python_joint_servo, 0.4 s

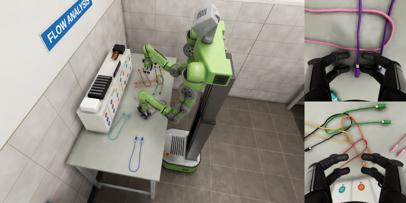R joints 24 -13 57 69 119 150 13, 445 -361 146, 0 0 -100, 15 99 0, 26, tips 18 -21 130, 18 21 130, -18 21 130, -18 -21 130. L joints -27 3 1 95 138 122 127, 408 30 -3, 0 0 -100, -79 61 0, 24, tips 18 20 130, 18 -20 130, -18 -20 130, -18 20 130. Torso joints 834. Base. Camera 182 906 1284, 11 -62 -78, -98 -18 0
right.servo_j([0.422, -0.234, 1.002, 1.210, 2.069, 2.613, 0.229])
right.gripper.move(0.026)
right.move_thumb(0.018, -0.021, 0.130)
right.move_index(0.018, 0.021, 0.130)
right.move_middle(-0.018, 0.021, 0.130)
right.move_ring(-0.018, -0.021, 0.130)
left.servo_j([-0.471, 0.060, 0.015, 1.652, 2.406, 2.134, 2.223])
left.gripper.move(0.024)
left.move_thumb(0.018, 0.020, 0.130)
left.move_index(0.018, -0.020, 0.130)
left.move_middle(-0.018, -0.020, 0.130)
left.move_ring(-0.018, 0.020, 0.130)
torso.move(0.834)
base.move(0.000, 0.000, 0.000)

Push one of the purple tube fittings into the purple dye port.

left.servo_j([-0.471, 0.060, 0.014, 1.652, 2.407, 2.131, 2.225])
left.gripper.move(0.010)
left.move_thumb(0.018, 0.014, 0.130)
left.move_index(0.018, -0.011, 0.130)
left.move_middle(-0.018, -0.011, 0.130)
left.move_ring(-0.018, 0.013, 0.130)
